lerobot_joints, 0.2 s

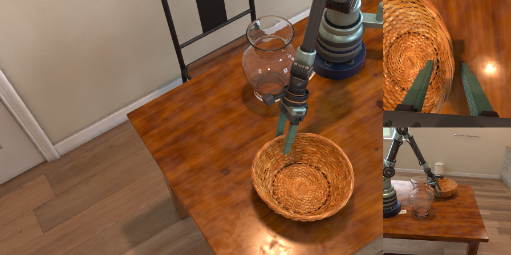R joints 16 18 136 -1 -136, 387 -109 66, 44 -12 -89, -79 -53 -31, 46. Camera 1135 -10 1306, -50 -25 -83, -25 96 -13
{"j1.pos": 15.8, "j2.pos": 17.9, "j3.pos": 135.9, "j4.pos": -0.8, "j5.pos": -136.2, "grip.pos": 58}

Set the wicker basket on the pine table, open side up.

{"j1.pos": 15.7, "j2.pos": 17.9, "j3.pos": 136.0, "j4.pos": -0.9, "j5.pos": -136.1, "grip.pos": 58}
